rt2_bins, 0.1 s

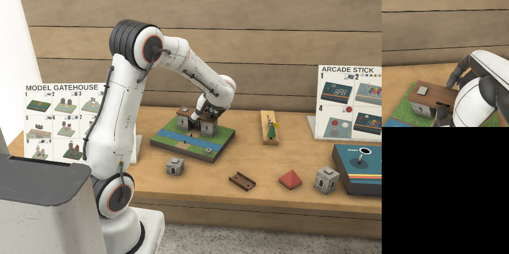R 664 -112 105, 17 54 -83, 96 -28 1, 28, tips 23 32 156, 23 100 157, 9 64 89, -14 61 79, -31 60 72. Base. Camera -521 -351 794, 83 18 -53, 21 -98 -1

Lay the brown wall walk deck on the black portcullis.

0 128 128 127 128 128 128 230 128 128 128 128 128 128 128 128 128 128 128 128 128 128 128 128 128 128
